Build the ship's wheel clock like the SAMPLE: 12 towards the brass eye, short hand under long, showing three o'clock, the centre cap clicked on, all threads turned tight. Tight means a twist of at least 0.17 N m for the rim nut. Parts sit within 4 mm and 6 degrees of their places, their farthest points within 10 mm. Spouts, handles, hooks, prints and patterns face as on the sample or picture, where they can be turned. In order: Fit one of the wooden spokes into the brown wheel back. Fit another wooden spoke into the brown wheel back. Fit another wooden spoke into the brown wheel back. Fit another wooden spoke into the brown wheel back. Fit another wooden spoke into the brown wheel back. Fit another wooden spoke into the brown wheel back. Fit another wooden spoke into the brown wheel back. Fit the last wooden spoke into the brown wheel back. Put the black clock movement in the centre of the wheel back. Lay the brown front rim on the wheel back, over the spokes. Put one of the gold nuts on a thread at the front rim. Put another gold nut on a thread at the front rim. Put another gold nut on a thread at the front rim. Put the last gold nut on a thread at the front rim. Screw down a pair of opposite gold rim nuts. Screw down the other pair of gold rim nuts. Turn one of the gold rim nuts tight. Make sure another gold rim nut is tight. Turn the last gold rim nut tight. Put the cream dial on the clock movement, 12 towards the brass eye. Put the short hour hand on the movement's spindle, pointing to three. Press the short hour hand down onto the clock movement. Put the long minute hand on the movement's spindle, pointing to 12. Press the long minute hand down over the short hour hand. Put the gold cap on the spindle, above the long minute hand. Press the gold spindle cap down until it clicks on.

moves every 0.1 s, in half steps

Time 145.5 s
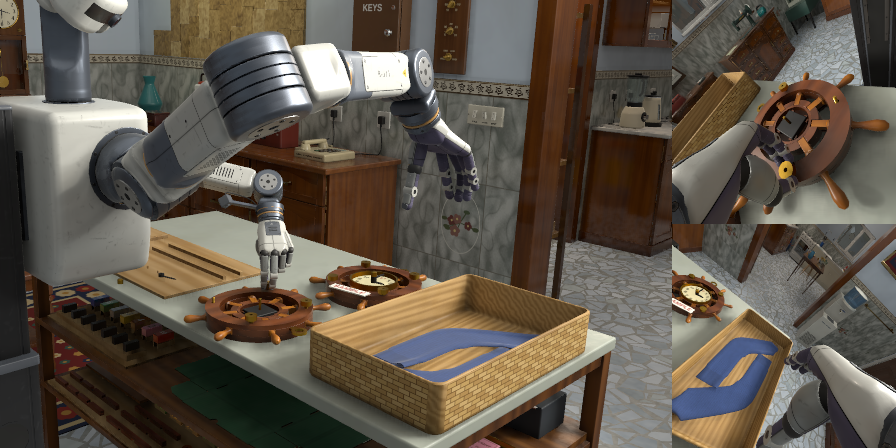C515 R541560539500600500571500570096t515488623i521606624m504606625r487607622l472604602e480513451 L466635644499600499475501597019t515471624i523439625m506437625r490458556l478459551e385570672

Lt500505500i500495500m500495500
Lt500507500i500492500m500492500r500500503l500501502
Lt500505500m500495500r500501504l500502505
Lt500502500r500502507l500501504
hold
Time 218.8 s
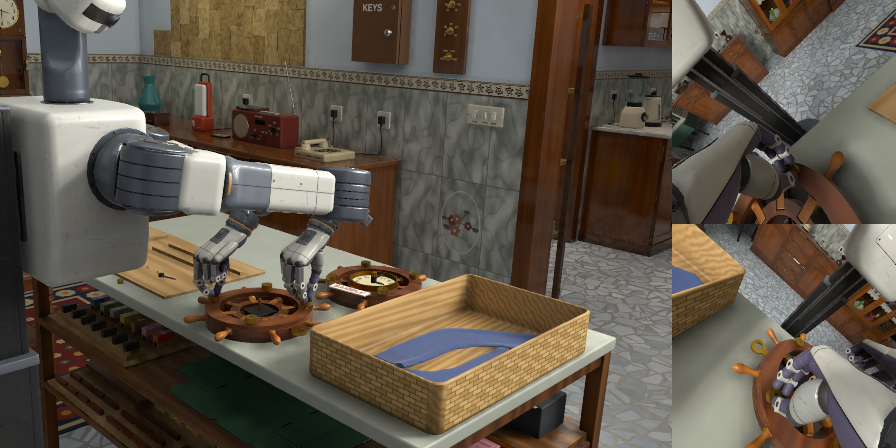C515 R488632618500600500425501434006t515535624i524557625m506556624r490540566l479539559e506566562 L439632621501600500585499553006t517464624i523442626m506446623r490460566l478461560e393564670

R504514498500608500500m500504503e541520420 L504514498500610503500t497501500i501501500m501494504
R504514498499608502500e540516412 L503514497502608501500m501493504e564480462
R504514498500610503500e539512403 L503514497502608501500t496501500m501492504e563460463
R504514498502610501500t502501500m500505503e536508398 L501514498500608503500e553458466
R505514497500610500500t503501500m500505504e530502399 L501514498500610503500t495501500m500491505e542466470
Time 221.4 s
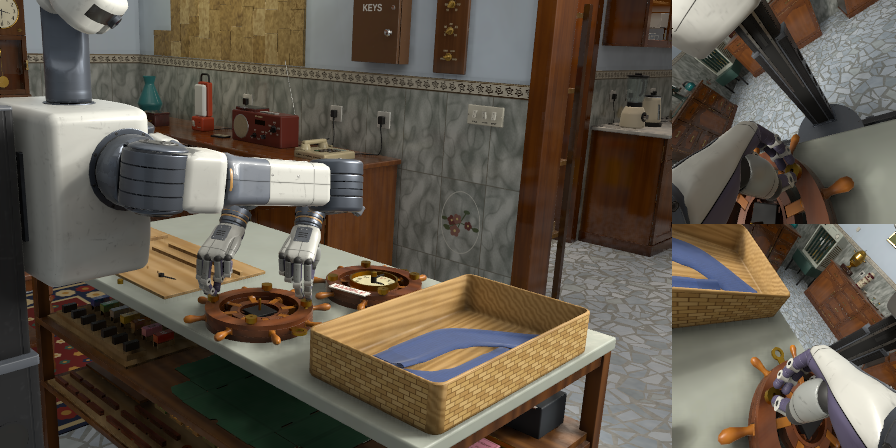C515 R489630618500600501486500401007t515536625i524558625m507558625r490540566l479539559e502562567 L439631621500600500531499595008t515465625i524442625m507442625r490460566l478461560e380560675

R499516502498454499500 L499514502498454499500
R502520501500510500500 L500520500498510499500
R503514500502560501500 L503516500500562500500e554508484
R504510501502594501500 L503514500502594501500t500500499e587504472
R506510502499608502500m500501501 L503512500502608501500t499500499m500498502e594500466
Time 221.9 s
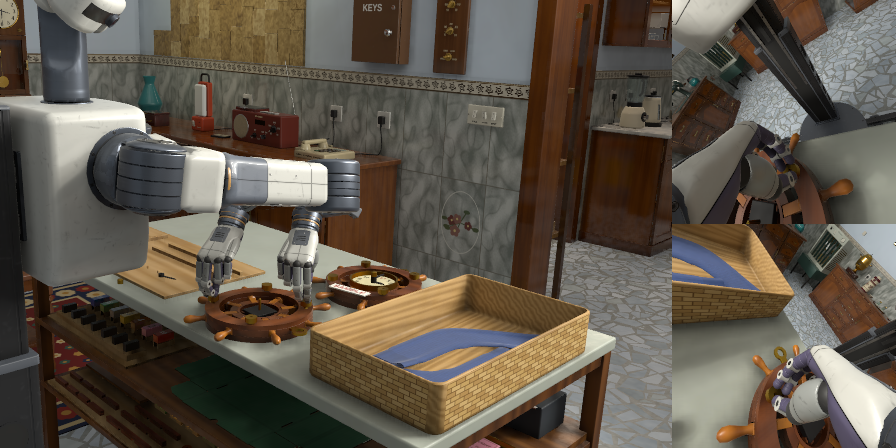C515 R488632618500600501472501404006t515536624i524558625m507557624r490540566l479539559e502564567 L439632621501600500544499590007t517464625i524442625m506444624r490460566l478461560e384561674

R504510501500610500500m500502502 L503512500502610501500i500501500e590498462
R504510501500610500500 L502512501502612501500t498500500i499500500e584494460
R504510501502610501500 L503512500502612501500t499496499i499502499m500498501r500500499l501500499e578494458
R504510501502608501500m500503502 L503512500500610503500t499492498i499504499m500500501r500500497l501500497e564492462
R504510501500612500500e543510406 L503510500500610503500t499490497i499505498m500501500e560486461
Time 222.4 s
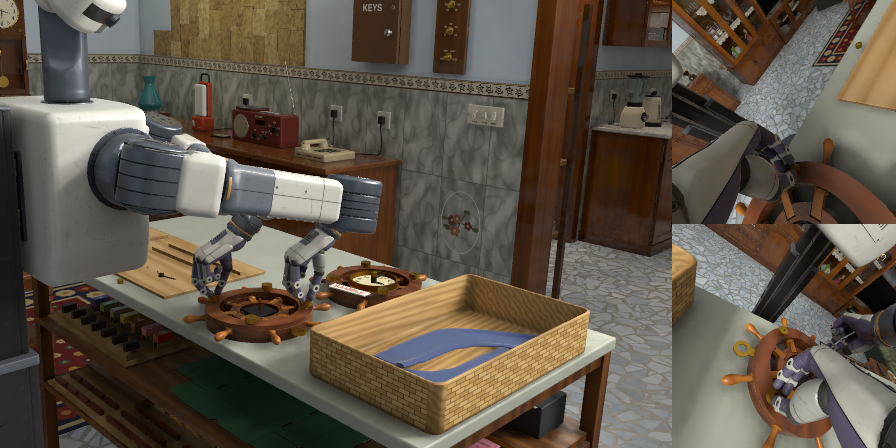C515 R489632618501600501407501464006t514536624i524558625m506556624r490540566l479539559e511568552 L439632621502600500598498519004t517463624i523442625m506446623r490460565l479461559e402558666

R506510499499612502500m500503503e538506402 L501510498502610501500r500500497l501500497e550482466
R506510499500610503500m500504503e533502398 L501510498502610501500t499491497r500500497l501500497e541480469
R505510497500610503500t501499500e528496399 L500510497500610503500t499493498i500504499m500499501r500500497e534478476
R504510498500588503500 L498510499500590503500t499494498r500500497l500500498
R504510498499548502500m500504503 L498510499500550503500m500498501r500499497l500500498
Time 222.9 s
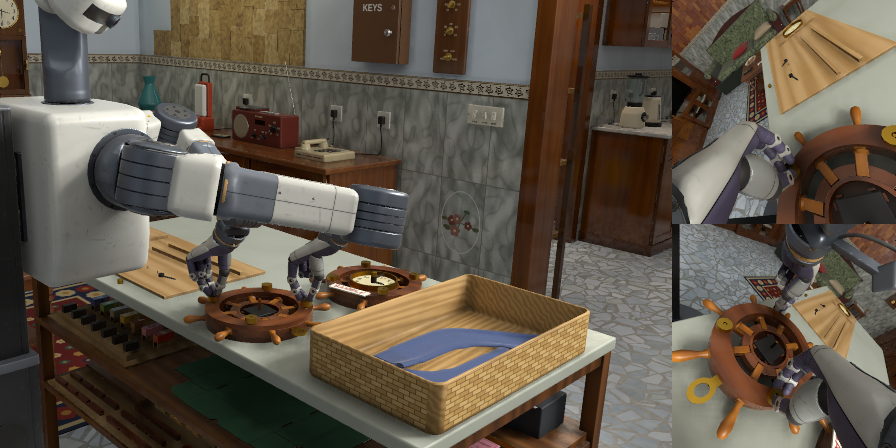C515 R489632618500600501413500549007t515535624i524558625m506558625r490540566l479539559e519567530 L439632621502600500577499437002t516461623i524442625m506447623r490460560l479461554e411552660

R503510500 L500510500t499496499i499503499l500499498
Rt500501500
Rm500504503 Lt499497499m500497501r499499499l500499499
R504508498 L500508500r499498500l500499500
R504500498 L500500500
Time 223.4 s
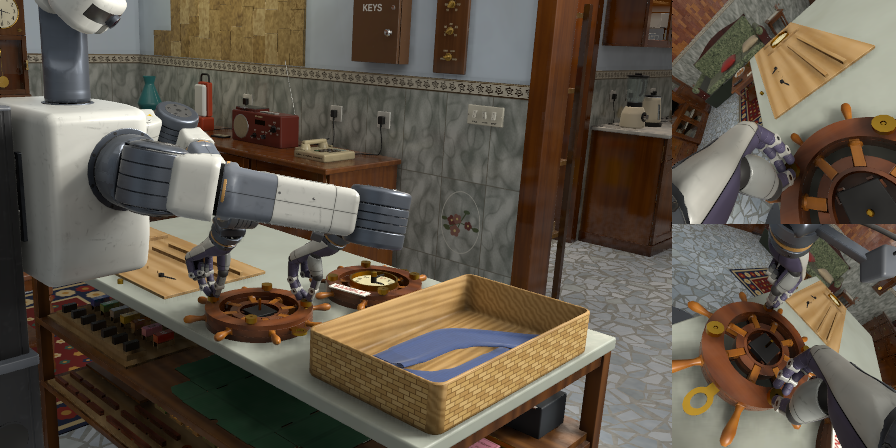C515 R489632618500600501416500555006t515536624i524558625m506557625r490540566l479539559e519567528 L439632621501600500573499432003t516461623i524441625m506446623r490459557l479459552e412552659

R503492500497496500500m500505502 L500490500499494502500t500496499m500499501r500499500
R502492501498462499500 L500490500499460502500t500495498i499504499r500499499l500500499
R499494502500422500500m500501500 L499492502500422500500
R499498502499400502500m500497498e476506591 L499500502500400500500t499506502i501498501m501497501r500501505l500501504e475522518
R497500503499392502500 L499500504500394500500
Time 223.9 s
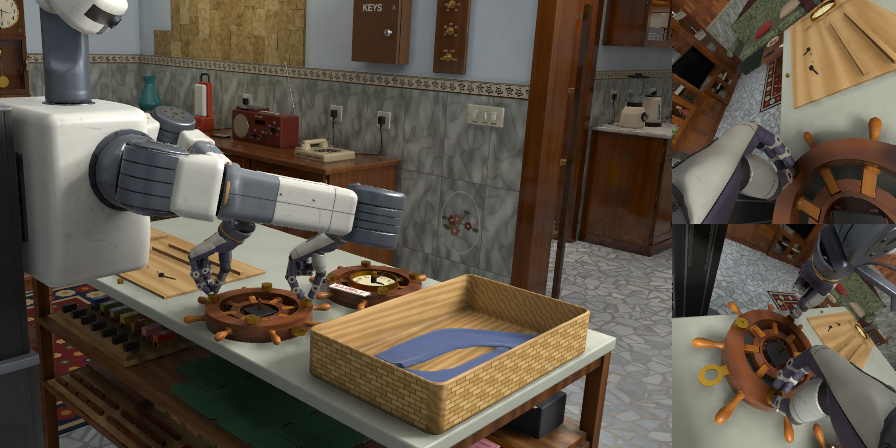C515 R489631617500600501401500514008t515536624i524558625m506561627r490540566l479539559e516568538 L439631621501600500595499469000t516458622i523444624m506444624r490458558l478459553e409555662

R499500504498392499500m500497499 L500500503500394500500m500498501l500501504
R497500500498394499500e460490594 L499502502497394500500r500500502e447520534
R498498499498394499500 L500500500498394499500r500500502l500500502
R498498499498392499500 L499500502498394499500r500500502l501500502e430508539
R500500500498392499500e463482565 L499500502500394500500r500500502
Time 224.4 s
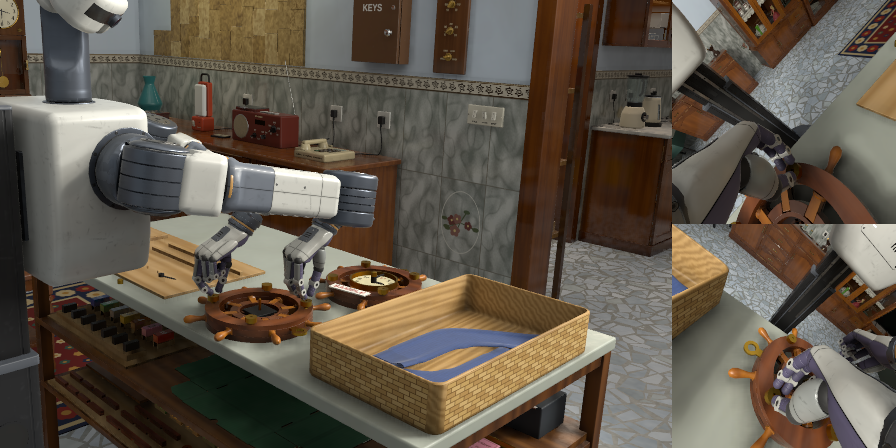C515 R489631618500600501429500430007t515536624i524558625m506558626r490540566l479539559e507566560 L439631621501600500582499557007t515464624i524442625m506442625r490459564l478460558e395559670

R500500500498392499500 L499500502500394500500l501500501
R500500500500394497500 L498500499498394499500r500501501
R498502499498400499500e484476526 L498502499498402499500r500501501l500501501e412502527
R500510500498434499500 L497510500498434499500
R500518500500478500500 L500518500500478500500
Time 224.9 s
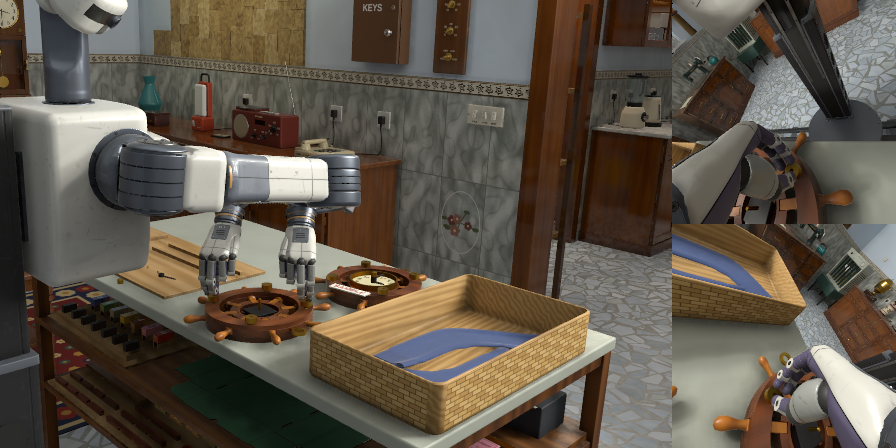C515 R489631618500600500504500400007t515536624i524558625m506558626r490540566l479539559e501561568 L439631621500600500514500599007t515464624i524442625m506442625r490460566l478461560e376560676

R501520498500536500500 L501520498500536500500
R504512501502580501500 L504514501501580498500e572506478
R503510503502604501500m500502501 L503512500500604500500m501498502e592500469
R505510504502610501500 L503512500502612501500m501497502e594498463
R504510501500610500500 L503512500500612503500t497501500m501496503e589500459
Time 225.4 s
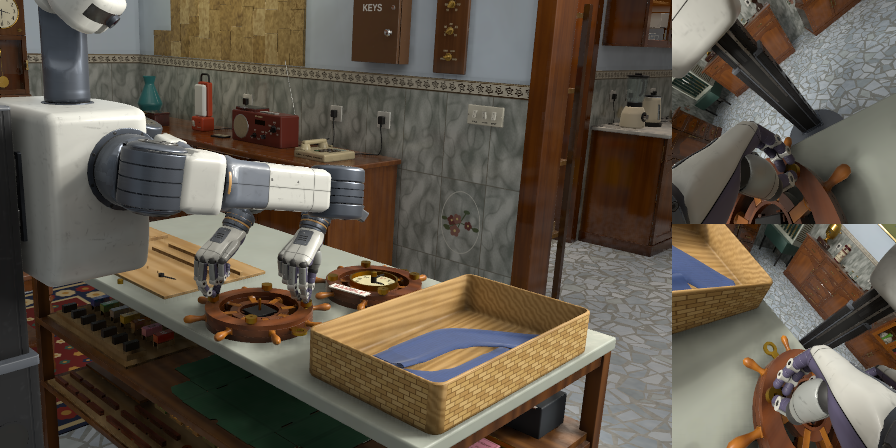C515 R488632618501600501447501415006t515536624i524558625m506556624r490540566l479539559e504566564 L439632621502600500567499574006t517464624i524442625m506445624r490460566l478461560e390560672

R504510501500610500500t500499500m501503502 L503512500500610503500m500495503e579496459
R504510501500612500500 L503512500502610501500t496501500e571492460
R506510499500612503500 L503512500502612501500m500494504e563490461
R506510499500610503500t501500500 L501512498502612501500t496501500m500493504e556486463
R507510498500608503500m500504503e536504401 L501512498500610503500t497501501m501492505e548482466
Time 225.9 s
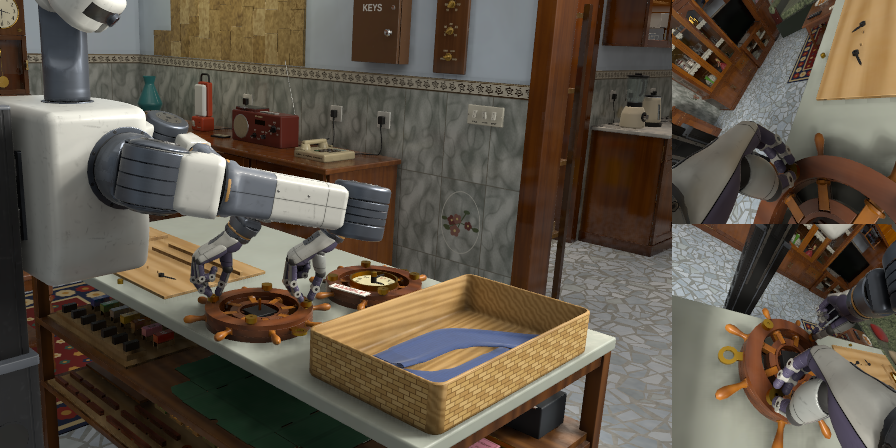C515 R489632618501600501400501491007t514535624i524558625m507557624r490540566l479539559e514569545 L439632621502600500600498492005t515463624i524442625m506446623r490460566l478461560e406557663

R507510498500610500500 L501512498500610503500m501491505e539480470
R505510497499604502500 L501512498500604503500t497502501i499501500m501490505
R504510498500570503500 L501512498502568501500m501489505
L500512500502532501500m501489505
R504510501 L500512500t499503500m501488505
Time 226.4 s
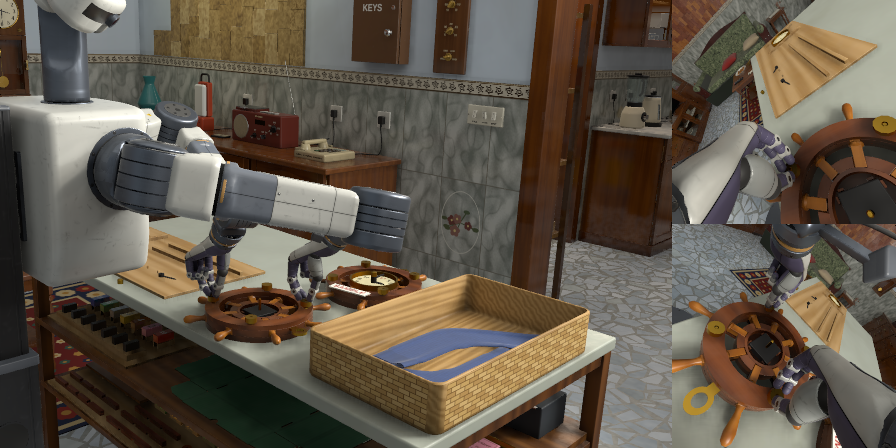C515 R489632618500600501416500554008t515535624i524558625m507558625r490540566l479539559e519568528 L439632621501600500574499432005t513463624i523442625m506445624r490460566l478461560e412552659

Lt499504500
Lt500504500i500501500m500487506
hold
R502502501500500500500m499503503 L502502501500500500500t502500500m500486506
Lt502498500m501485506
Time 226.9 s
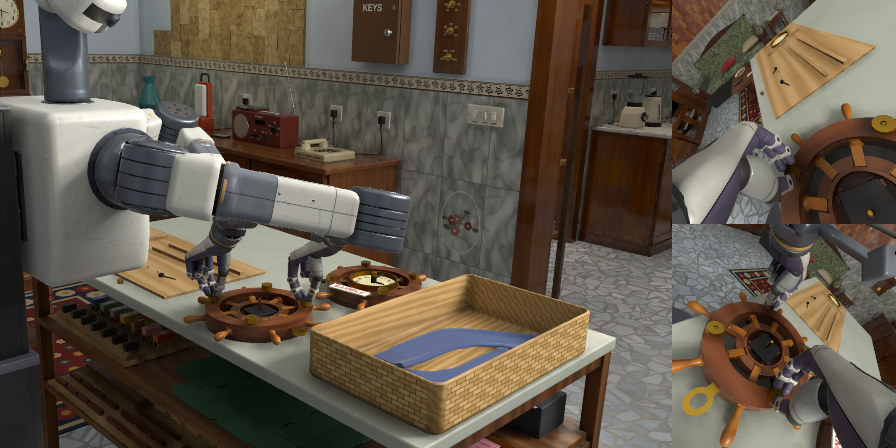C515 R489632618500600502416499554007t515535624i524558625m506558625r490540566l479539559e519568528 L440632621501600500573499432010t513467624i524442626m506444625r490460566l478461560e412552659

Li500502500
Rm500503502
L500506503
Li500502499m501490504
R503508503497502500500m501503501 L500512503499502502500m501491504
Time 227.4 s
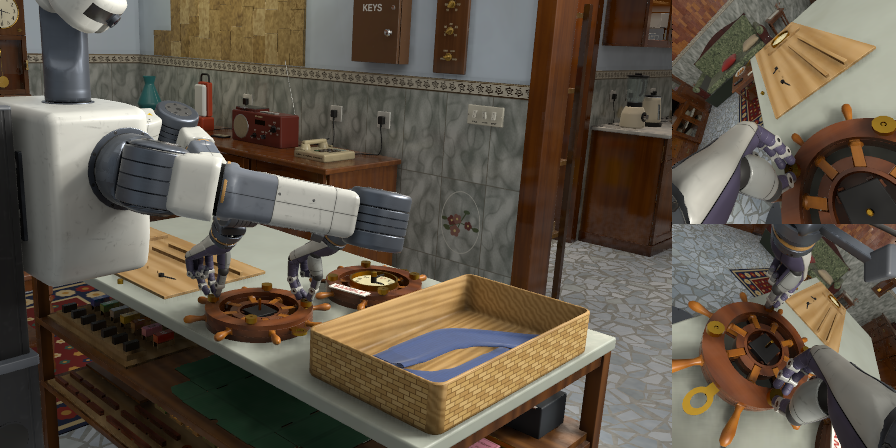C515 R489632618500600502416499554007t515535624i524558625m506558626r490540566l479539559e519568528 L440632620501600500573499432009t515465624i524443626m506440626r490460566l478461560e412551659

R503512503496504502500 L499516504500504503500
R504514501 L501520506i500499500m500492504
R504514501496504502500 L502522504
R506514499 L502520504499502502500i500497501
Rt500501500m500504502
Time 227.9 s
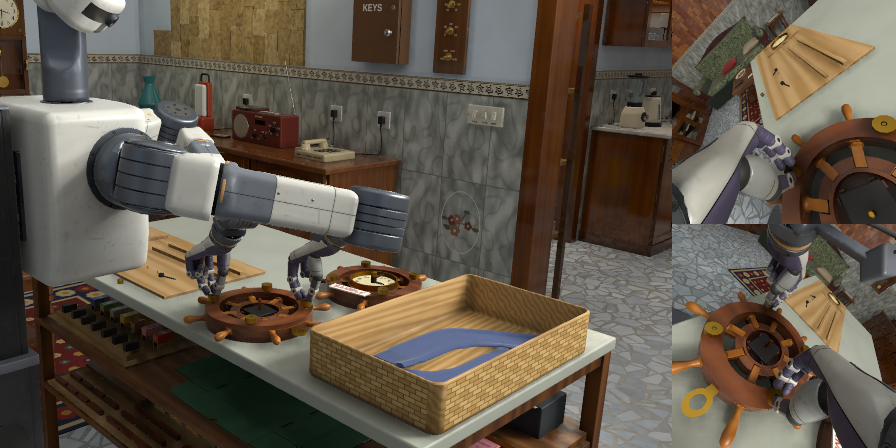C515 R489632618500600501417500555007t515535624i524558625m506557625r490540566l479539559e519568529 L439632621500600501572500431007t515465624i523445625m506442625r490460566l478461560e412552659

Li500496501m501490505
Rm500504502 L502520501i501495501
hold
R504506501 L502512501i501495502
R504496501 L502500501i501495502
R504492501497472500500 L502496504500472500500i501495502
R503494503499432502500 L502498504500432500500i500501500
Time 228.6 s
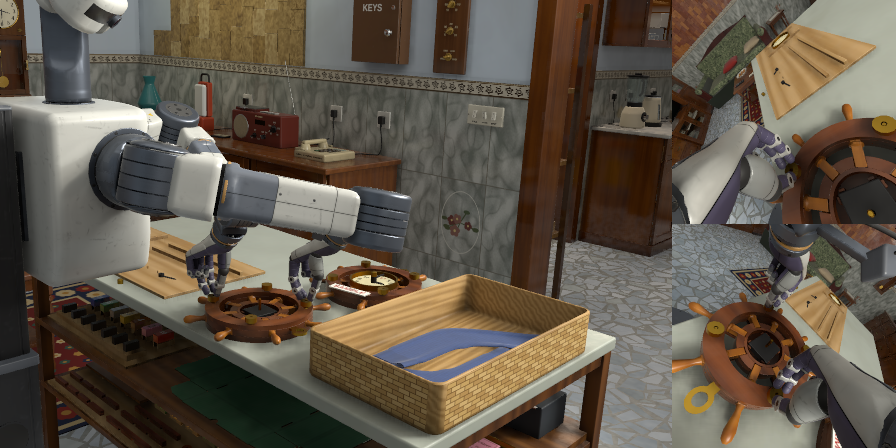C515 R490632618500600500414500550008t515536624i524558625m506561627r490540566l479539559e519568530 L440631621500600500576500435012t515465624i524439626m507436628r490460566l478461560e411552660

R497498503499404502500m500499500e478504588 L499502504500404500500i500503499m500499500e476524517
R497500503499394502500m500497499 L499500502500396500500m499507497
R499498502500394500500 L499500502500396500500m499508496
R499498502500394500500m500498499e459492595 L500500500500394500500m500506497e452518534
R497500500500394500500 L499500502500394500500
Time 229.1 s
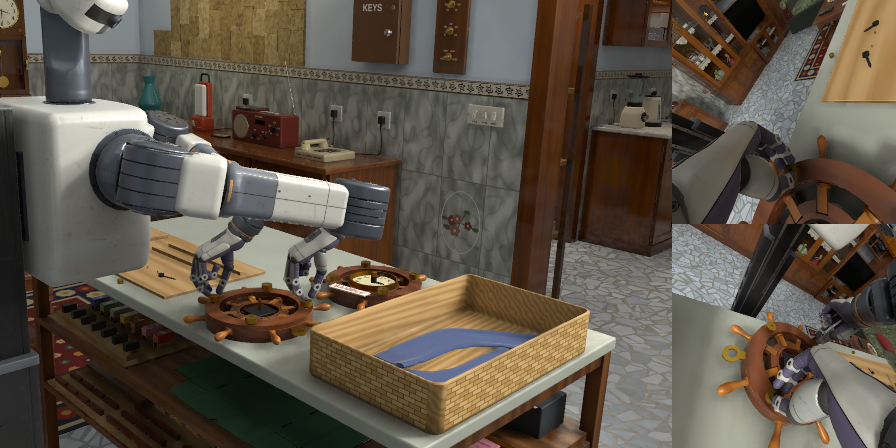C515 R489631618500600500406500466007t515536624i524558625m506558626r490540566l479539559e511568552 L439632621499600500599501517009t515465624i524442625m506441626r490460566l478461560e403558665

R497500500500392500500e458482581 L499500502500392500500e435510540
R498500499498392499500 L499502502500394500500
R500498500498392499500 L500500500501394498500e419506537
R500500500498392499500 L498500499501394498500
R500500500500394500500e481470531 L497500500500396500500e406496534
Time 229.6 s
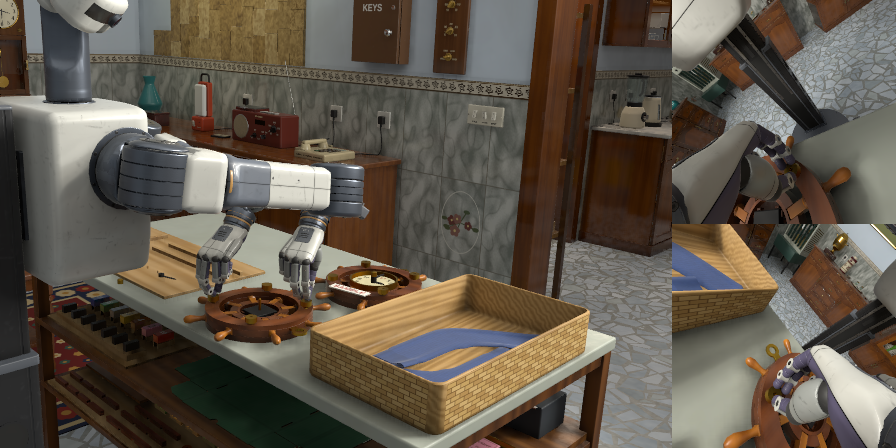C515 R489631618500600500471500404007t515536624i524558625m506558626r490540566l479539559e502564567 L439631622499600501545500589008t515465624i524442625m507442625r490460566l478461560e385560674

R498510499500424500500e489470520 L497508500498424499500
R500518500500464500500e493480512 L500518500
R501520498500520500500e497502503 L501520498500520500500
R503516500500568500500e505518491 L504518501500568500500
R505516504499598502500e512528479 L505518504500598500500i500497501
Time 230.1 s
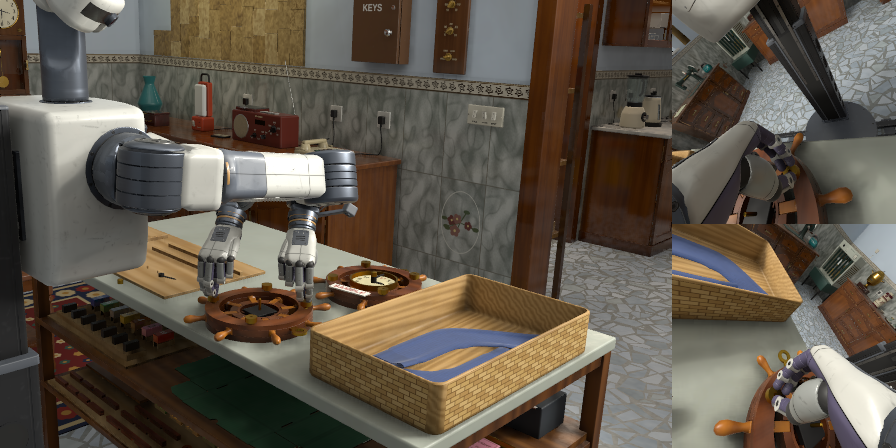C515 R489632617500600500486500401005t515536624i523556624m506557625r490540566l479539559e501561569 L439632621500600499531501595006t515465624i524445624m506444624r490460566l478461560e381560675

R503514505499610502500e522530464 L503518505500610500500m500498501
R503514503500612500500i500503502m500502501e533526450 L502518504503612500500i500496502
R503514503500612500500t500499500e540522435 L503518505503612500500m500497502
R503514503500610500500i501504502e543524421 L505518504501610498500t500499500i501495502
R503516503500610500500i501505502 L503518505500612500500i501495502
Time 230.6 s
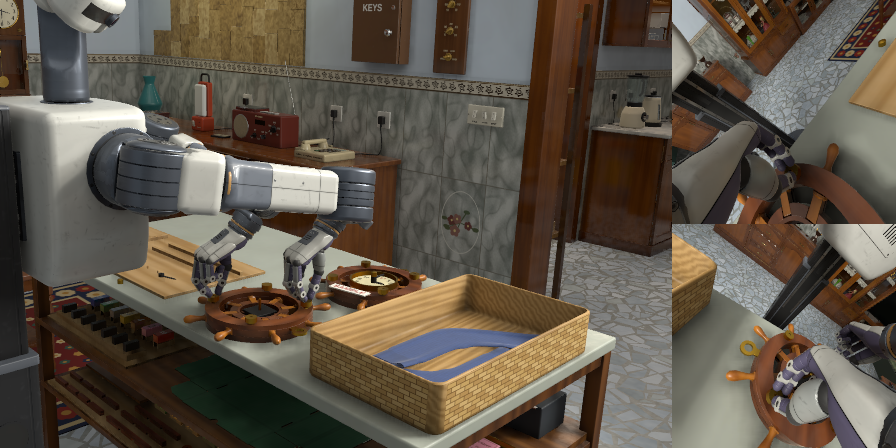C515 R489632618500600499412500452005t515535624i523554625m506557625r490540566l479539559e509565557 L439632621500600500595500533006t515464624i523444625m506443625r490460566l478461560e401559667

R506516502500608500500i501506502m500502501 L505518504500610500500i501495502m500497502e556488463
R506514502500610500500t500501500i501507502 L505518504502610501500i501494502e548484466
R506516502500610500500i501508502 L503518503500610500500i502494502m500496502e539482470
R504516501500608500500i502508502 L503518503500608500500t500501500e528482479
R504514501500582503500i502509502 L503518503500582500500i502494502e521484484
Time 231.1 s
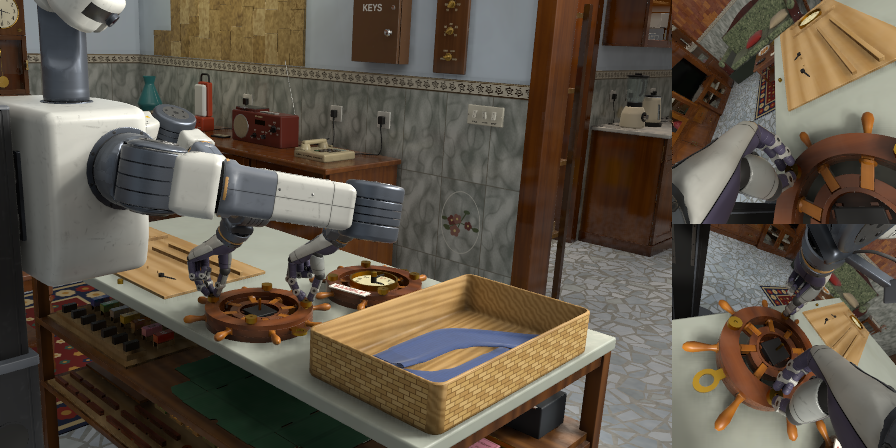C515 R489632618501600499408501540006t515536624i523555625m506558625r490540566l479539559e518566534 L439632621500600500583500445006t515464624i523444625m506443625r490460566l478461560e411553660

R503514500500542503500i502509502 L503518503499542502500m500496502e509498492
Ri500502501m500501502 Li502493502e505504497
Ri499496499 Lm500496502
Li502493503m500496502
Rt501502499i499497499 Li502492503
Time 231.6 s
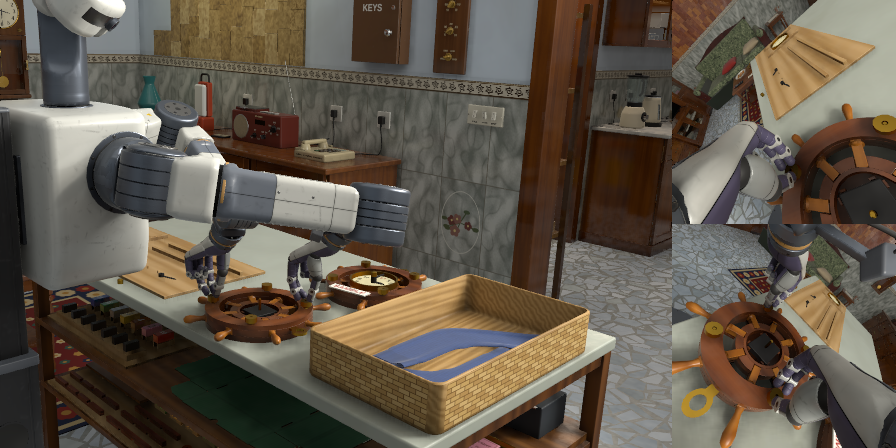C515 R489632618500600501417500555009t515535625i524559626m506557625r490540566l479539559e519566529 L439632621500600501572501431007t515465624i524444625m506443625r490460566l478461560e412551659

R506510499 L503514503
R506500499t501502499 L503506503i502491502
R506494499497490500500t501503500 L503498503500490500500
R504494501497454500500t500501500m501502502 L502498504500452500500
R500496503499418502500m501500500 L500498503500416500500i499503499
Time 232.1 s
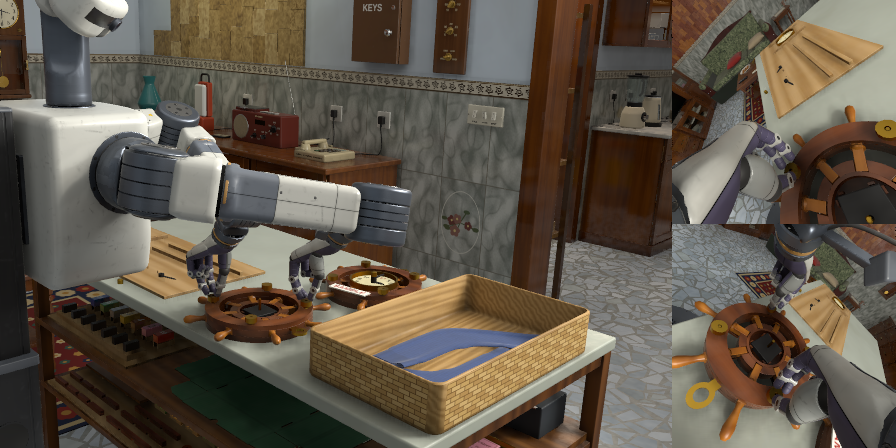C515 R490631618500600499411500545007t515537624i523558626m506560627r490540566l479539559e519566531 L440632621500600500580500440013t515465624i525436627m506439627r490460566l478461560e411552660

R497498503499396502500m500499499e472506598 L499500502500398500500i498506498m500501499e474524523
R497500503500394500500t500499500m499498498 L500500503500396500500m500503498
R499498502500394500500 L500500503500394500500i500503499m500503499e458514530
R497500500499394502500 L499502502500394500500i500501500
R499500502499392502500e455486584 L500500500500394500500
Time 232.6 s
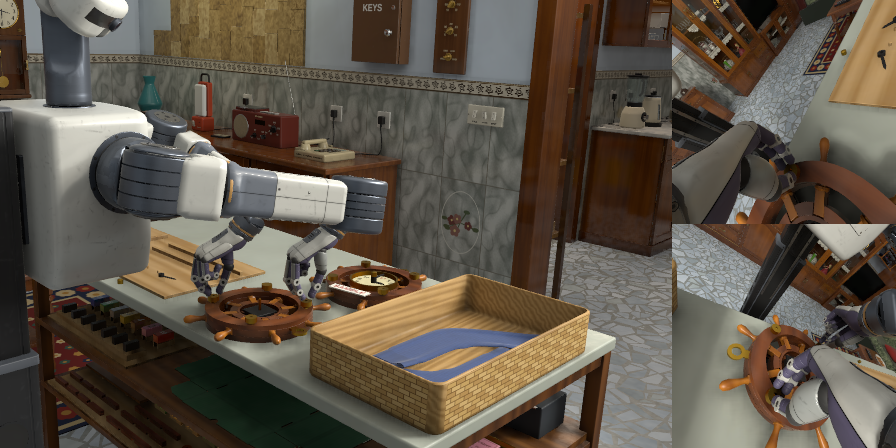C515 R489631618500600500409500458007t515536624i523558626m506558625r490540566l479539559e510567554 L440632621500600500596500527008t515465624i524442625m506442626r490460566l478461560e402557666

R499500502500392500500 L499500502498394499500
R499498502500394500500 L499500502500396497500e419506540
R498500499498392499500 L497502500500394500500
R498500499498392499500e475476537 L498500499500394500500e411498534
R500504500500406500500 L497504500500406500500
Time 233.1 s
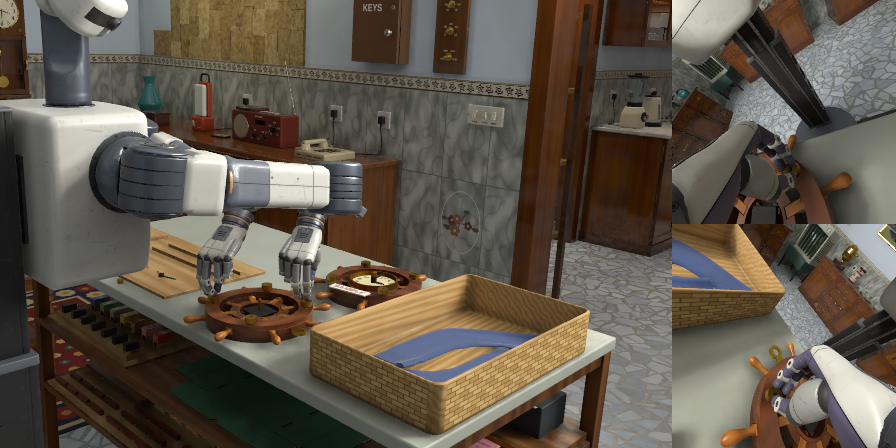C515 R489631618499600499480499402007t515536624i523558626m506558625r490540566l479539559e502563568 L439632622499600500537500593008t515465624i524442625m506442626r490460566l478461560e383559675

R500514500500442500500 L497512500500442500500
R501520498500490500500 L498520499500490500500
R501518498500546500500 L503518500500548500500e544508487
R502516501500586500500 L503516503500588500500e576504476
R502516504500608500500e517526473 L503516503500608500500m501496502e594502466
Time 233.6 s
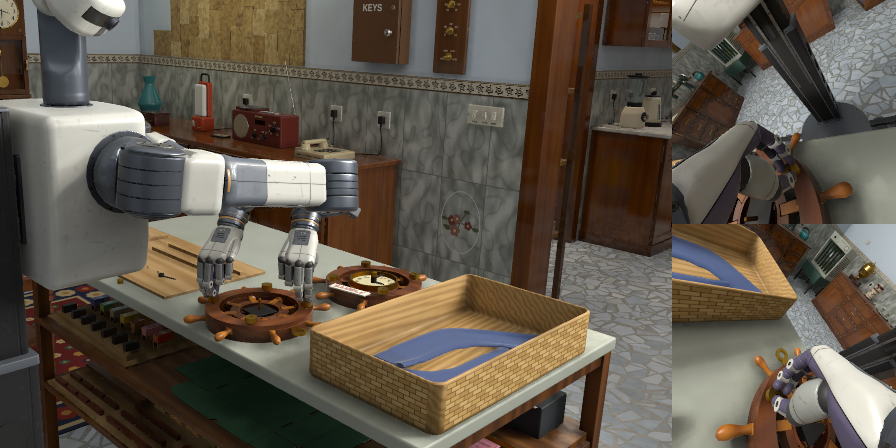C515 R489632618500600499478499403006t515536624i523556625m506557625r490540566l479539559e501564568 L439633621500600500539500592006t516464624i524442626m506446623r490460566l478461560e383560675

R502514504500612500500i501502501e527524457 L503514503500612500500t498500500i500501500m501495503e591502460
R503514503502612501500i501503501m501501501e535522444 L502514501502612501500m501494504e588500458
R503514503502610501500e541520430 L502514501500610503500m501493504e578496458
R503514503500610500500i501504501e544518417 L502514501500612503500t497500500e569492456
R504514501500610500500i501505502e543516409 L502514501500610503500m501492505e560490461
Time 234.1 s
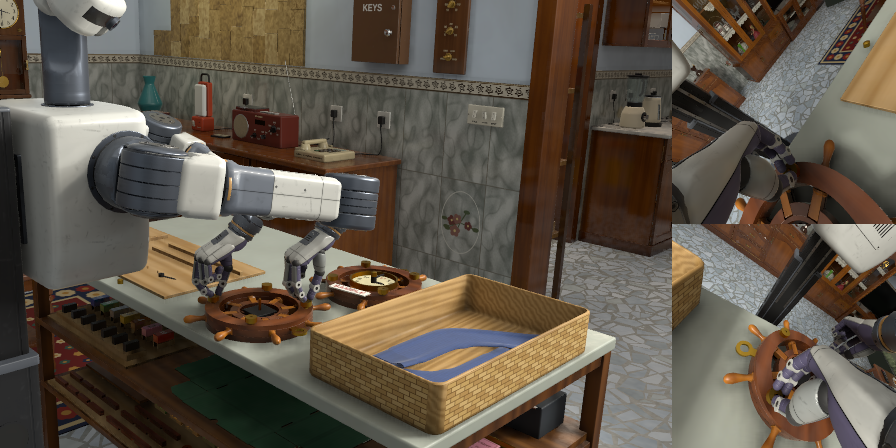C515 R489632618500600499409500459005t515536624i524555624m507557625r490540566l479539559e510568554 L439633621501600500597499524006t516464624i524442626m506446623r490460566l478461560e402558666

R504514501500612500500e542512397 L502514501502612501500m501491505e551488462
R506514499500610500500i501506502m500502501e536506398 L502514501502610501500m501490505e542484467
R504514501500610500500i501507502e529498403 L502514501500612503500i500501499m500489505e537480473
R504514501499598502500m500502501e522492412 L502514501500598503500t498500501m500488506e526482477
R503514500500562503500i501508503m500502502 L500514500500562503500m501488506
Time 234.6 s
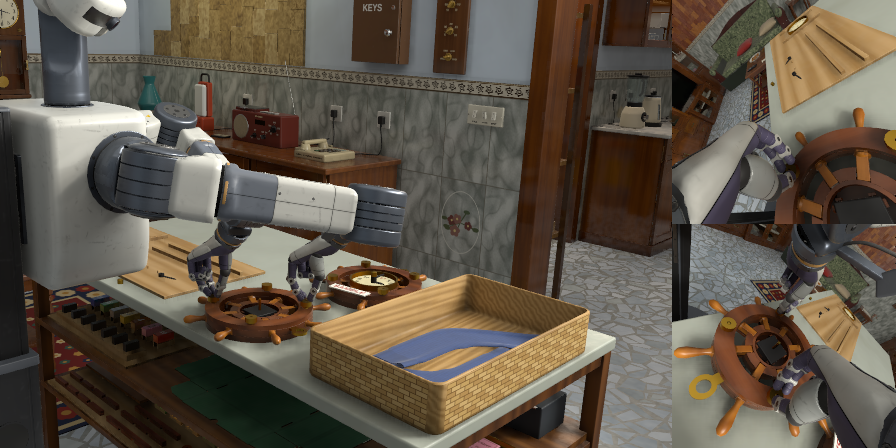C515 R489632618500600500411500546006t515536624i523556624m507558625r490540566l479539559e519567532 L440633621501600500579499439005t515463624i524442625m506445623r490460566l478461560e411552660

Lt498501501m501487506
Lm501487506
Lt498503500m501486506
Ri500497499
Ri499495498 Li500500501m501485507
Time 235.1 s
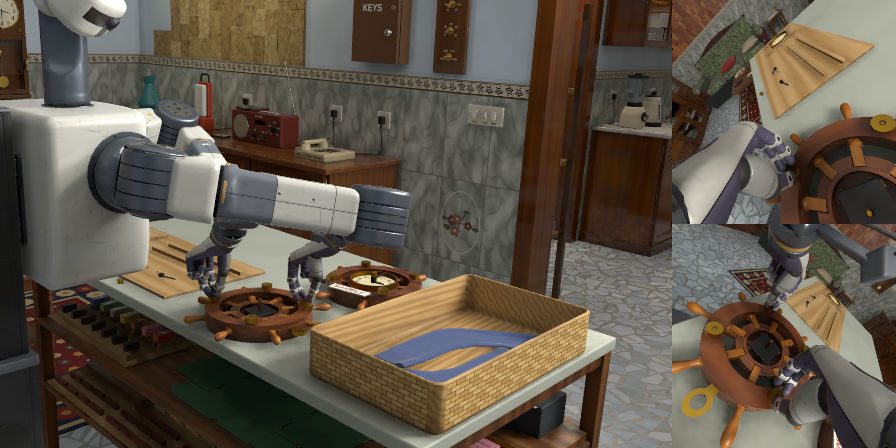C515 R489632618499600501417499555009t515535624i524562627m506557624r490540566l479539559e519567529 L440633621500600500573500431005t514463624i524443625m506445624r490460566l478461560e412551659

R506510499t500501500m500504503 L499514502t499503501
R506502499 L499504502m501484507
R504494501497496500500 L499496502502496501500m501483507
R503494503497462500500 L497496503502462501500t501501500
R500496503498424499500 L499500504500424500500t501499499
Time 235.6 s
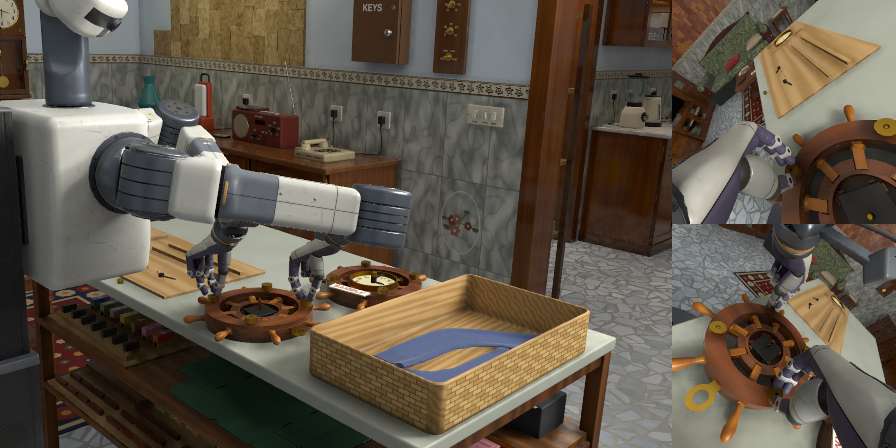C515 R489632618500600500412500547008t515536624i523558625m506560627r490540566l479539559e519567531 L439632621500600500579500438015t514466625i524443626m507430630r490460566l478461560e412552659

R499498504499400502500m500499499e474506592 L500502503500400500500m500507497e475524518
R497498503499392502500m500498498 L500500503500394500500t501499500m499513495
R499498502499392502500 L499500502500392500500e458518530
R498500499500394500500e460492591 L499500502500394500500m499505498
R500500500500392500500 L500500500500394500500m500502499
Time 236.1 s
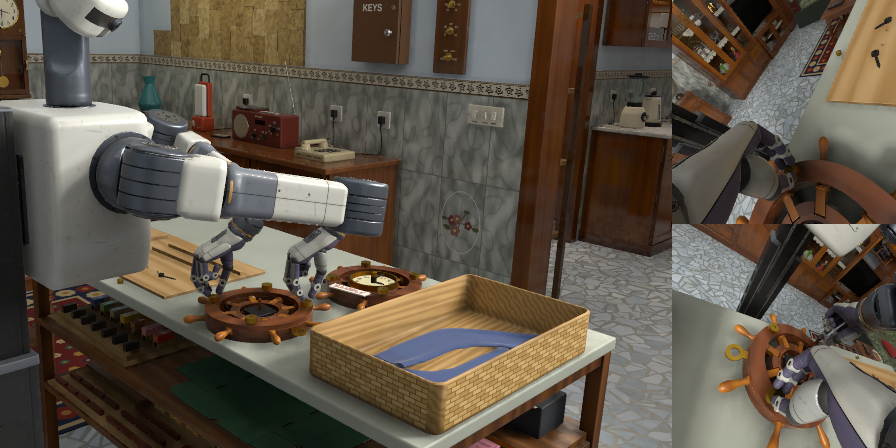C515 R489631618500600500408499461007t515536624i523558625m506558625r490540566l479539559e511568553 L439632621500600500597500523008t515465625i524443626m506441626r490460566l478461560e403557666

R499500502500392500500e458484577 L500500500500394500500e433512536
R499500502500392500500 L499502502500394500500
R498500499500394500500 L499500502500394500500e416506537
R498500499500394500500 L497500500500394500500
R498502499500400500500e483474527 L498502499501400498500e415496529
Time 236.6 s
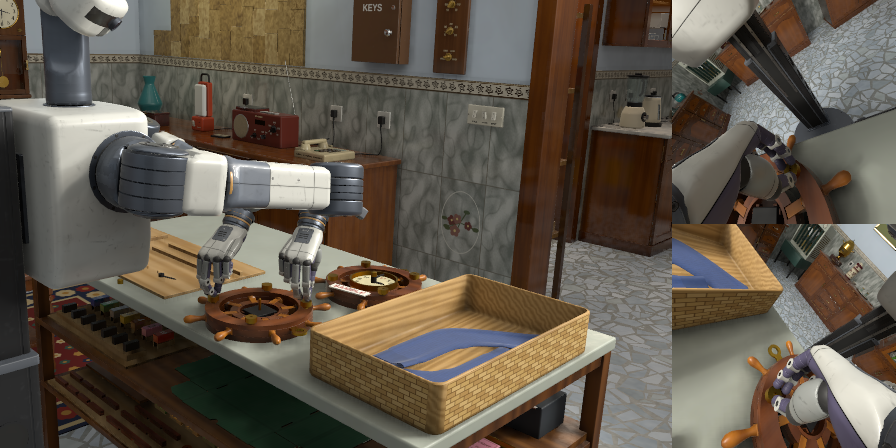C515 R489631618499600500467499405007t515536624i523558625m506558625r490540566l479539559e502564567 L439632622499600500548500588008t515465625i524443626m506442625r490460566l478461560e383559674

R500512500498436499500 L498512499500436497500
R500520500498480499500 L500518500498482499500
R502518501500536500500 L502520501500538500500i500499500
R503516503500580500500 L503520503500580500500e573510477
R503516503502604501500 L503518503500604500500i500497501e590506468
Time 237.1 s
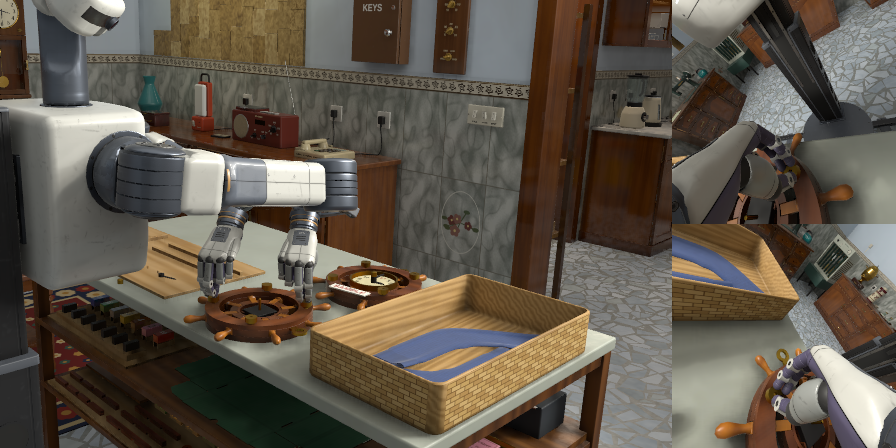C515 R489632618500600499480499402006t515536624i523556625m506558625r490540566l479539559e501564568 L439632621500600499536501593006t515465625i523445624m506444625r490460566l478461560e382560675

R503514503502610501500 L503518505500610500500i500496501m500498501e593502462
R503514503500610500500i501503501 L502518504503612500500t500500499i501495501e587498459
R503514503500610500500m500501501 L502518504503612500500m500497501e581494457
R503514503500610500500i501504502 L502518504500612500500i501495502e568494460
R506514502500612500500 L505516504500612500500t499500500e560494461
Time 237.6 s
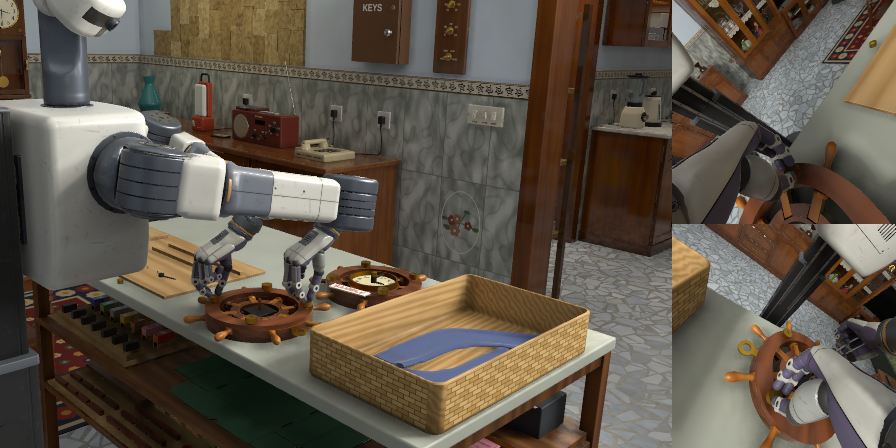C515 R489632618501600499410500456006t515535624i523555624m506557625r490540566l479539559e509568555 L439632621500600500596500528006t515464624i523444624m506444624r490460566l478461560e402558666

R504514501500612500500i501505502 L505516504500610500500i502494503m500496502e553490463
R504514501500610500500i501506502e538506399 L503516503500610500500e543484465
R504514501500610503500i501507502m500501501e532502397 L503518503500612500500i502494502m501497502e535480472
R506514499500602503500e524494406 L503518503500604500500i502493503e528482479
R504514501499570502500i501508503m500501502 L503518503500570500500i502492503
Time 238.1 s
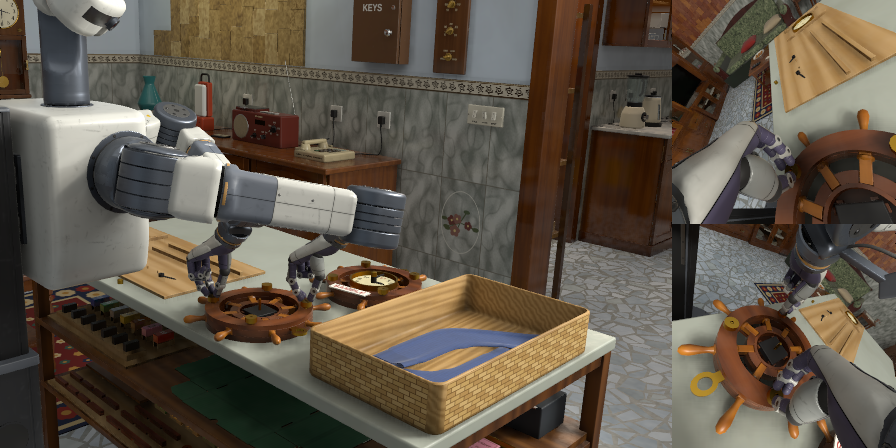C515 R489632618500600500410500544006t515536624i523555625m506558625r490540566l479539559e518568532 L439632621500600500581500441007t515464624i524444625m507442625r490460566l478461560e411552660

R503514500499532502500m500501502 Lm500497502
R503514503499508502500i501505501 L505518504499508502500i501492502m500497502
Ri500497499m500503502
Ri500496498 L503518503i502491502
Ri499496499
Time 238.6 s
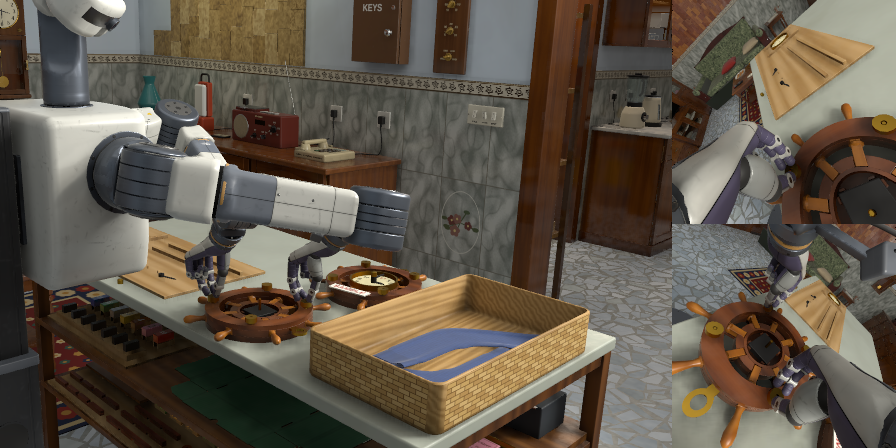C515 R489632618500600501417500555008t515535625i524560626m506556625r490540566l479539559e519567529 L439632621500600501572500431007t515464624i523443625m506442625r490460566l478461560e412551659

R504504501m500504502 L502510504i502491503
R504494501497500500500t500502500 L502500504499498502500
R506492502497470500500 L502496504499468502500i501495501
R503494503499430502500t500501500m501503502 L503496503500430500500i499505498
R499498502499400502500t500499500m500499500e477506586 L500500503500402500500i499506498m500499500e476524517
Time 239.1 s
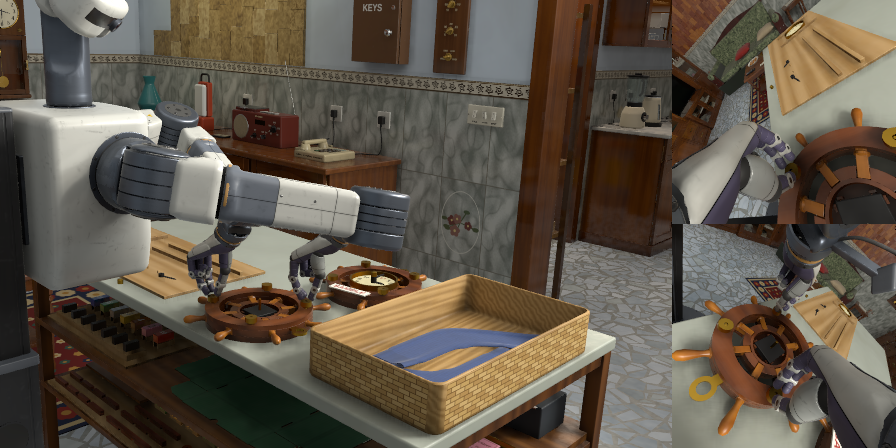C515 R490631618500600499407500536007t515537624i523558626m506560627r490540566l479539559e518568534 L440632621500600500586500449012t515464624i525437627m507440627r490460566l478461560e411553660

R497500503499394502500t500499500m500498499 L499502502500396500500i499505499m500502499
R497500503500392500500 L499500502500392500500
R497500500500394500500m500499499e460492594 L499500502500394500500m500502499e452516534
R497500500500394500500m500499499 L499500502500394500500
R500500500500392500500e458482577 L499500502500394500500
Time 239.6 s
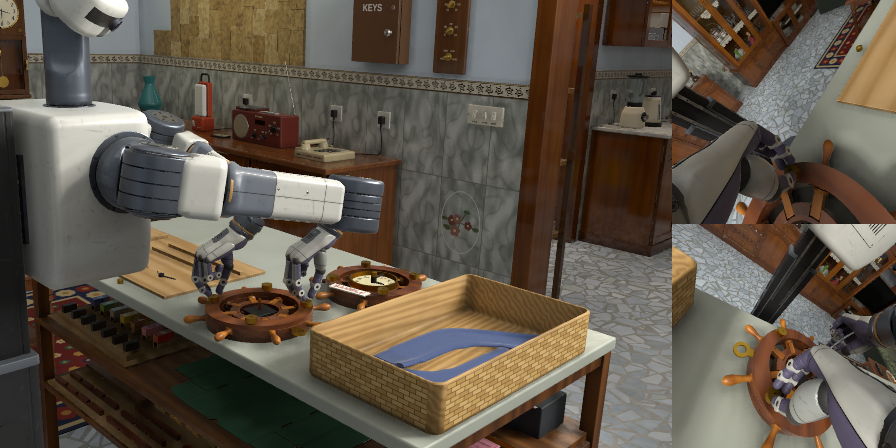C515 R489631618500600500415500448007t515536624i523558626m506558625r490540566l479539559e509567556 L439632621500600500593500538008t514464624i524442626m507442626r490460566l478461560e400557667

R498502499500394500500 L499502502500396500500
R500500500498392499500 L499502502500394500500e419506537
R500500500498392499500 L498502499500394500500
R500500500500396500500e481474531 L498500499501398498500e412494532
R498508499500428500500 L498508499501428498500
